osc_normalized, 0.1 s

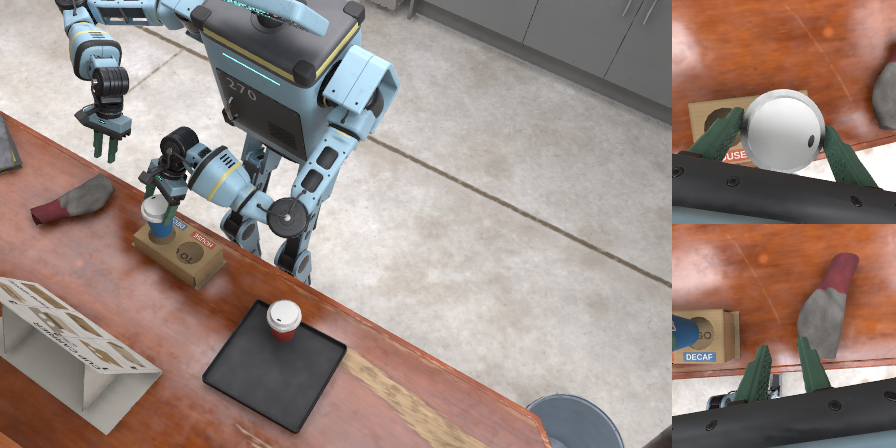R 391 -272 206, 38 7 -92, 18 -98 0, 30. L 420 -70 175, 36 -14 -92, -34 -94 1, 85. Base. Camera 1171 820 1676, -53 -27 -80, -56 83 9

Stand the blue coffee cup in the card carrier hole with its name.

[0.000, 0.000, 0.000, 0.000, 0.000, 0.000, 0.46, 0.000, 0.000, 0.000, 0.000, 0.000, 0.000, -0.26, 0.000, 0.000, 0.000]
